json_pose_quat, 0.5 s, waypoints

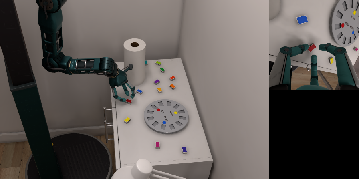R 343 -134 44, 33 -32 -89, -28 -93 23, 33, tips 0 -27 152, 21 12 151, -21 12 151. Base. Camera -79 -1288 1255, 27 67 -69, 93 -37 0
{"arm": {"position": [0.343, -0.134, 0.044], "rotation": [0.142, 0.965, -0.117, 0.187], "gripper": 0.033, "thumb": [0.000, -0.027, 0.152], "index": [0.021, 0.012, 0.151], "middle": [-0.021, 0.012, 0.151]}, "base": [0.000, 0.000, 0.000]}

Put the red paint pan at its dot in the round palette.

{"arm": {"position": [0.351, -0.145, 0.015], "rotation": [0.142, 0.965, -0.117, 0.186], "gripper": 0.037, "index": [0.023, 0.014, 0.152], "middle": [-0.023, 0.014, 0.152]}}
